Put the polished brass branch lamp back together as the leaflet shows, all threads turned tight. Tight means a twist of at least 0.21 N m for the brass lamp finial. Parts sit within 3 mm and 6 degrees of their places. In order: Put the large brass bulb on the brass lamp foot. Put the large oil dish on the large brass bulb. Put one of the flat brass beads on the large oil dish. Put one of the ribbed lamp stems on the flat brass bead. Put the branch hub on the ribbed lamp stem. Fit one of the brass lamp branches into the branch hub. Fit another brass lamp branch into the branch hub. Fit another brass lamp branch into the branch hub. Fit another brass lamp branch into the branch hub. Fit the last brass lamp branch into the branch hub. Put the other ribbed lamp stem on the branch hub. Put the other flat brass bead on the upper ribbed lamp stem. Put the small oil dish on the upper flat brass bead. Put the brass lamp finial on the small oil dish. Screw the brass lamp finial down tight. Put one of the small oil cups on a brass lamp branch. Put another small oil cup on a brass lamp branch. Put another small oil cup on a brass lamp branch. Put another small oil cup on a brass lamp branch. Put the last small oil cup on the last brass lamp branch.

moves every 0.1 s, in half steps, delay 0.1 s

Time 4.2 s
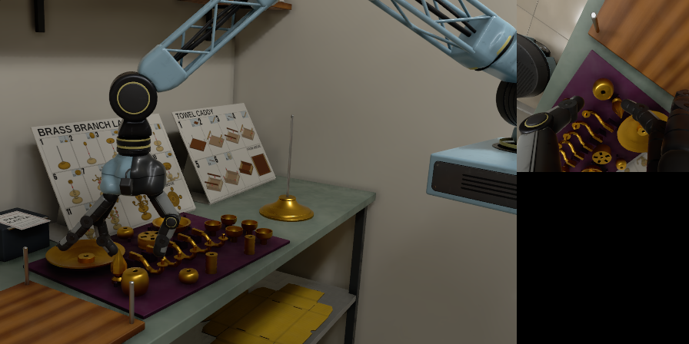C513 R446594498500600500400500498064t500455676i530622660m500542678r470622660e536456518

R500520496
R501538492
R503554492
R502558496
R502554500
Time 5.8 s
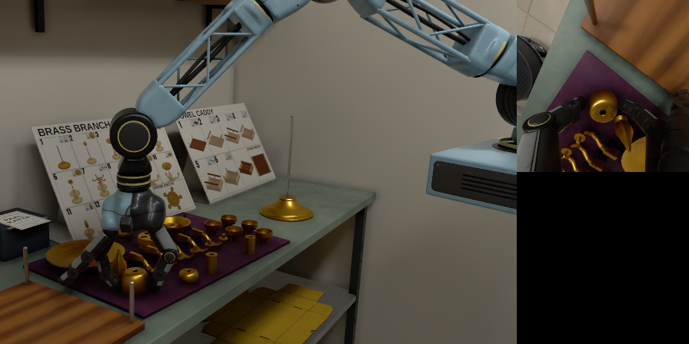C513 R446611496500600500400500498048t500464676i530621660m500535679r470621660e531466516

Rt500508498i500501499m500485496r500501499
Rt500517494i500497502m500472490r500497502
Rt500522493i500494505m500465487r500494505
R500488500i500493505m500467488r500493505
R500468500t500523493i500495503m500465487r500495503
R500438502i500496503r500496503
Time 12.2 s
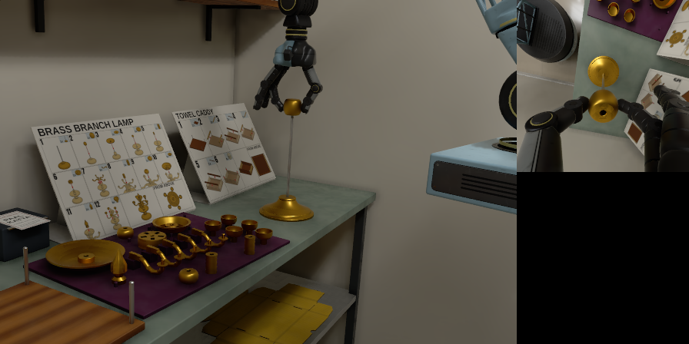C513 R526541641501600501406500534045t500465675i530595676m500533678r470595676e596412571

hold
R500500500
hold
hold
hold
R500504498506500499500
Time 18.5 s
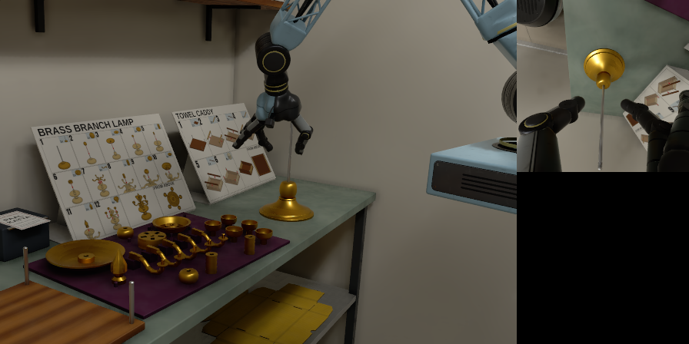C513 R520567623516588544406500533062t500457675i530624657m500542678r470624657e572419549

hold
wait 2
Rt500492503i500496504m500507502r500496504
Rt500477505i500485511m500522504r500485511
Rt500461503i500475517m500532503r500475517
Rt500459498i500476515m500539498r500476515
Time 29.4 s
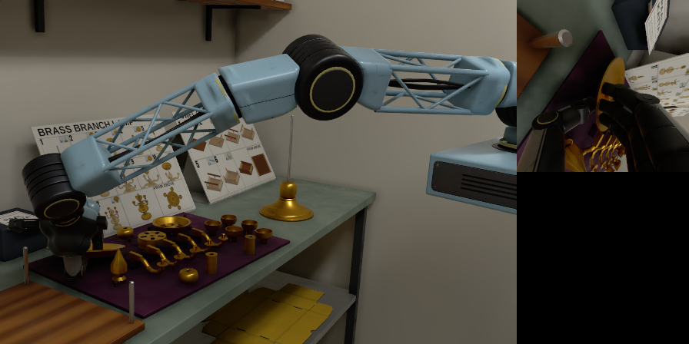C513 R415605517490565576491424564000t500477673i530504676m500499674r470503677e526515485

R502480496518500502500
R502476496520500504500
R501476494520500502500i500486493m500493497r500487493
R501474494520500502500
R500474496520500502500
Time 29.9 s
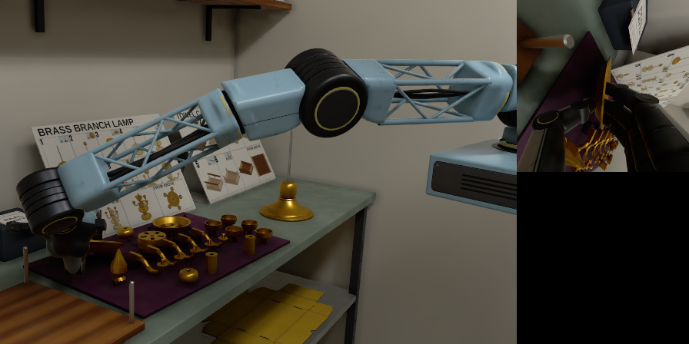C513 R415600516489552584493415552000t500478673i530505678m500501675r470504678e528521481

R502474498520500504500
R502472498520500504500
R502468498522500503500
R502470498522500503500t500517494i500484492m500491495r500485492
R502472496520500502500
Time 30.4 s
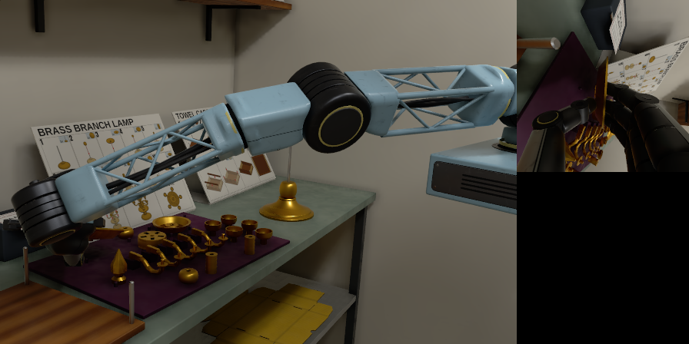C513 R415593516488538592495408538000t500478673i530505678m500501676r470504678e529527479

R502468496520500502500
R506460501520500502500
R511450509518502502500
R523442525512506501500
R539444541508510501500
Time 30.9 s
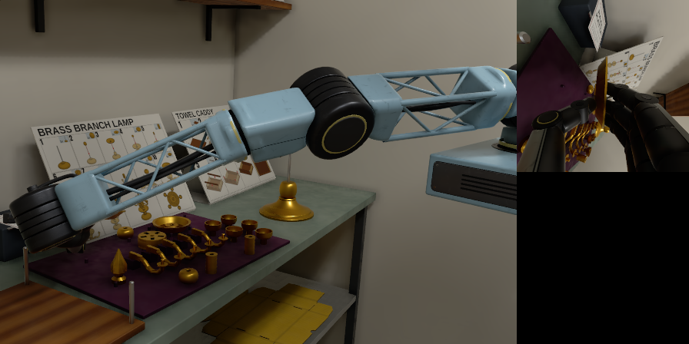C513 R417583517489526596497404526000t500478673i530505678m500501676r470505678e530523475

R552450555508510501500
R564456566508512501500t500516495i500483491m500490495r500484491
R573458575508514501500e518410488
R577458582506514501500
R578458584506514501500
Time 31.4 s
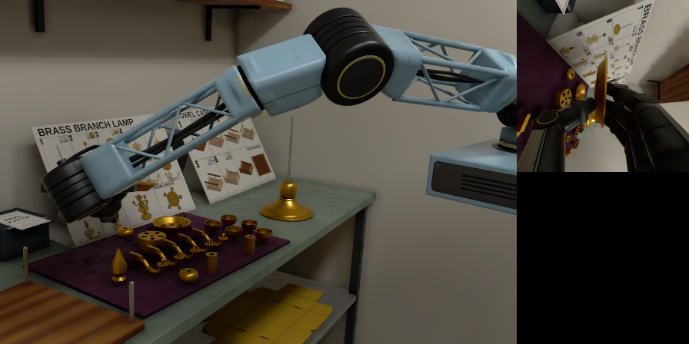C513 R433573535498522598500402522000t500478673i530505678m500501676r470505678e535500471

R578460584506514499500
R579460582508516499500
R577460582508516499500
R577460582508516499500
R576458584508514499500
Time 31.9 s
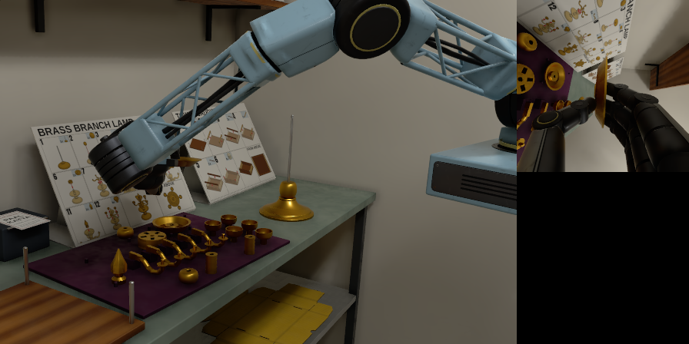C513 R452563556509518598502402517000t500477673i530505678m500501676r470505678e539484471

R578460584506514499500e508454515
R576460584506514499500t500516495i500483490m500489494r500483490e506456519
R578460584508516499500e506462521
R576460584508516499500
R577460582508514499500
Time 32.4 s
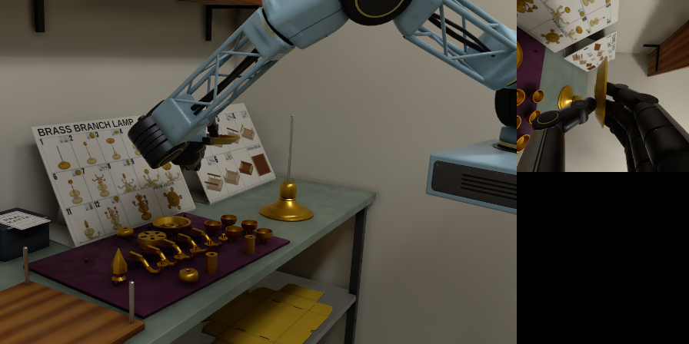C513 R472553577521513597503401513000t500477673i530505678m500501675r470504678e542472476

R576460584506514499500
R578460584508514499500
R576462584508514497500t500515496
R577462582508514497500e497478528
R577460582506514497500
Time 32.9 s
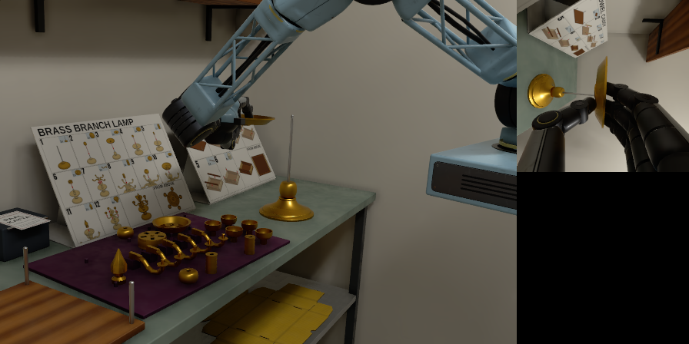C513 R492544598532509594503400508000t500477674i530504678m500501675r470504678e543464481

R576460584506514499500
R576460584506514497500
R575460582508514497500
R573464579508514497500
R569470575506512497500e489494537
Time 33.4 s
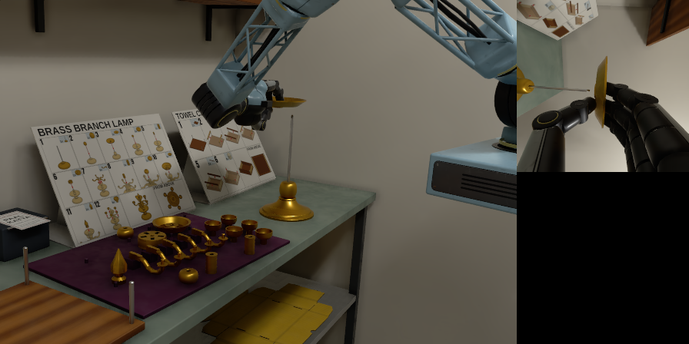C513 R511535619543504590502400504000t500477674i530504678m500501675r470504678e542459489

R551492557504510497500e486504531
R534512536504506499500e483518520
R514518514
R504508502t500515496i500483490m500489494r500482490
hold
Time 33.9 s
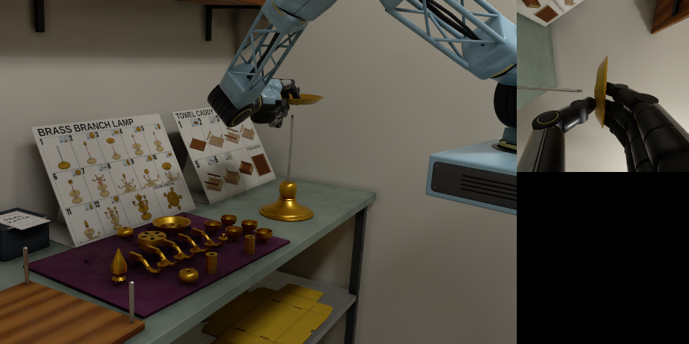C513 R519536627548503588501400502000t500477674i530504678m500500675r470504678e539460494

hold
hold
R500498500504500499500
hold
hold
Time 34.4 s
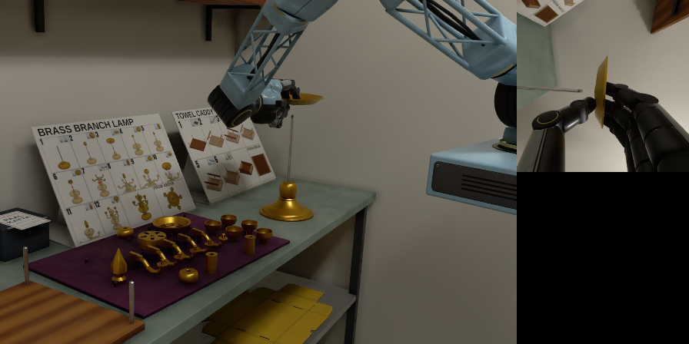C513 R519536627548502588501400502000t500477674i530504678m500500675r470504678e539461494

hold
hold
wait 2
R502500498502500498500
R500506498
R500510498500500498500
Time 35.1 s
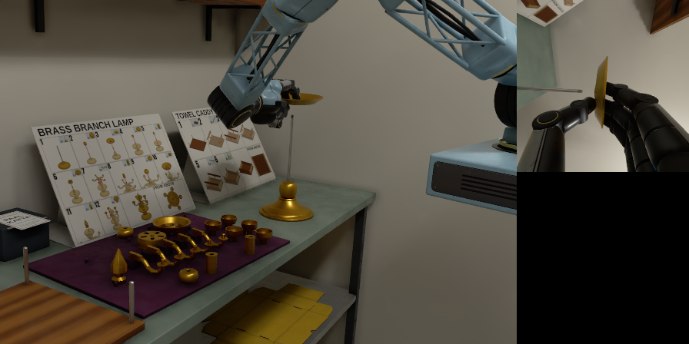C513 R519536627548502588501400502000t500477674i530504678m500500675r470504678e539462494

R500510498
R500508498
R500508498
R498510498500500500500
R500510498
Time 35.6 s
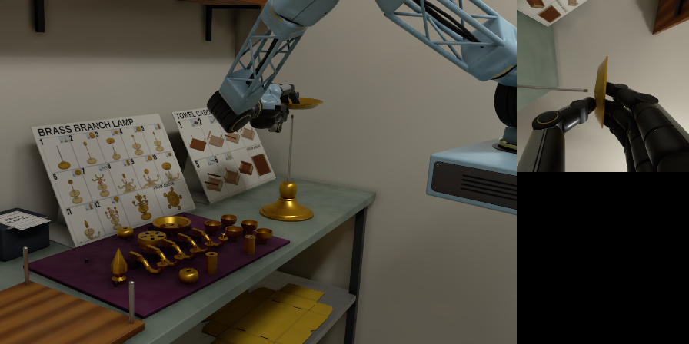C513 R519540627548503588501400503000t500477674i530504678m500500675r470504678e538463494

R500508498500500500500
R500508500
R500510500
R502510500
R500510498
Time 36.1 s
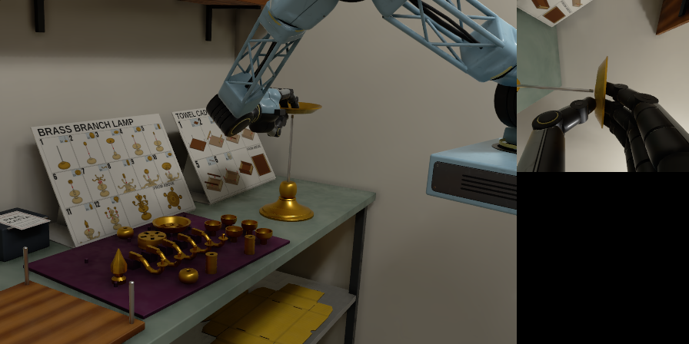C513 R518543626548504588501400504000t500477674i530504678m500500675r470504678e537464494

R500508500
R500510500
R502508500
R502504500
hold
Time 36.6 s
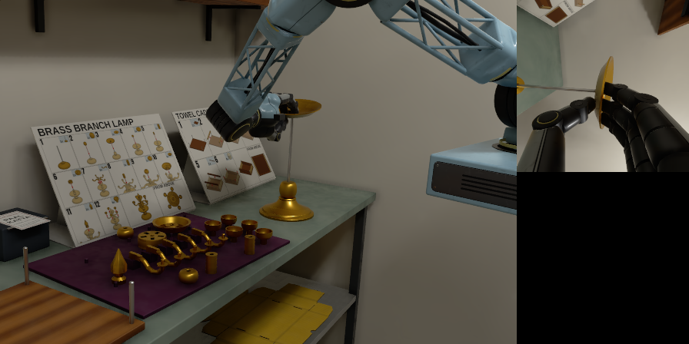C513 R518545626548504588501400504000t500476674i530503677m500499675r470502677e536466494

hold
R500494500
R502490500
R504490502
R505492505
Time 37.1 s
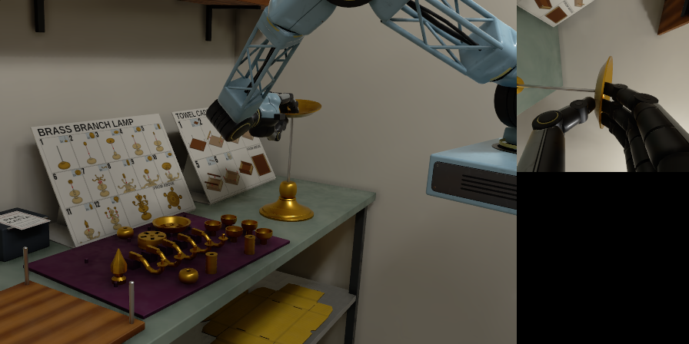C513 R519544626547504588501400504000t500476674i530503677m500499675r470502677e537465494

hold
R504498502
hold
hold
R502496500
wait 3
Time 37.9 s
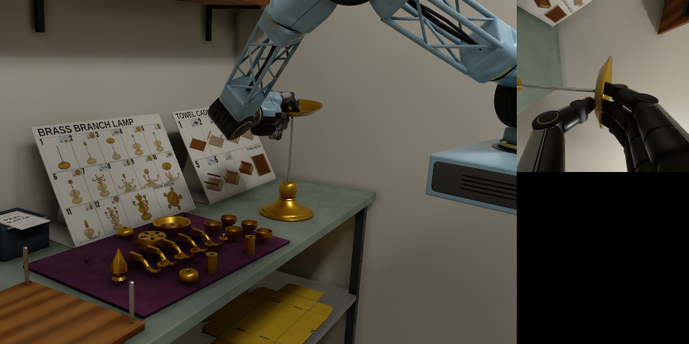C513 R519544627548504588501400504000t500476674i530503677m500499675r470502677e537465494

R500498500
R498498498t500517495r500483489
hold
R496498498
R496498498
hold
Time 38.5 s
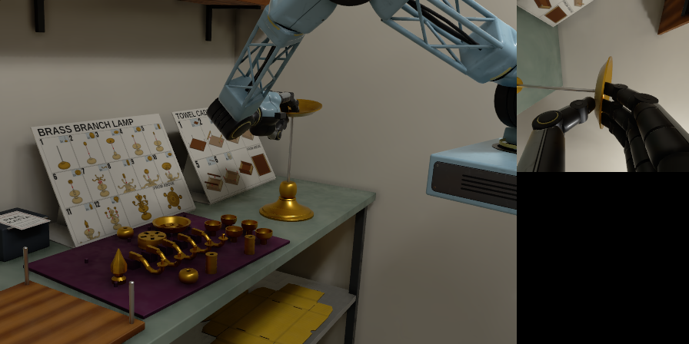C513 R518544626548504588501400504000t500476674i530503677m500499675r470502677e537465494

R498496498
R498496498
R497496496
hold
R498498498
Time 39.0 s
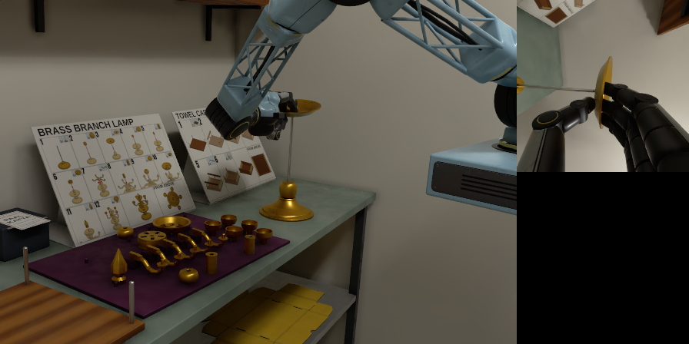C513 R518544626548504588501400504000t500476674i530503677m500499675r470502677e537465494

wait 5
R502496500
hold
hold
hold
hold
R502498502
R501498504
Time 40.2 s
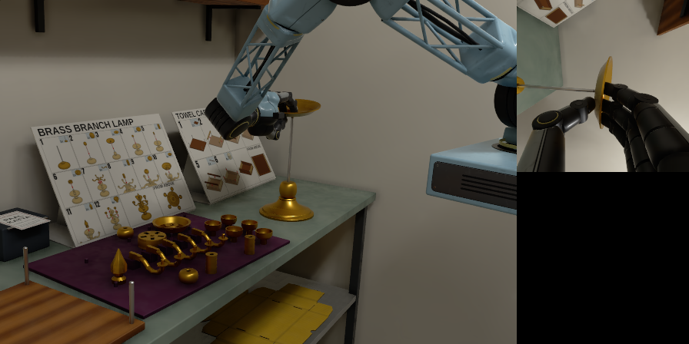C513 R518544626548504588501400504000t500476674i530503677m500499675r470502677e537465494

R501496504
R501496504
R504496502
R504498502
R504498502
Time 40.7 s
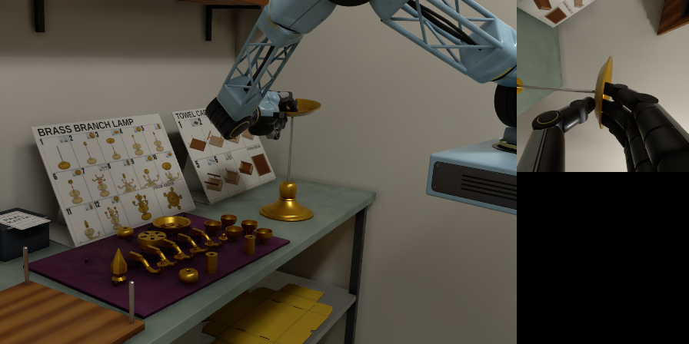C513 R518544627548504588501400504000t500476674i530503677m500499675r470502677e537465494

R504498502
R506498503
hold
R504496502
hold
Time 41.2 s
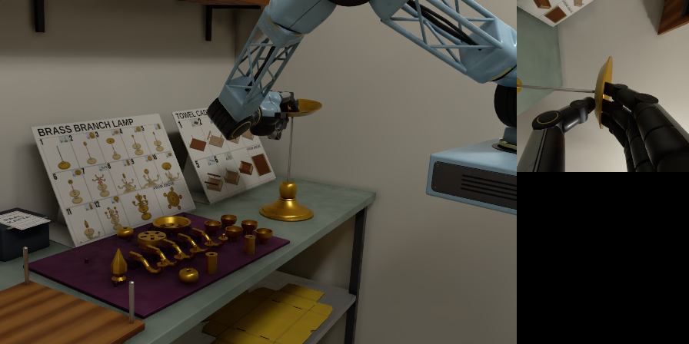C513 R519544627547504588501400504000t500476674i530503677m500499675r470502677e537465494

hold
hold
R502498498
R502498496
R502498496
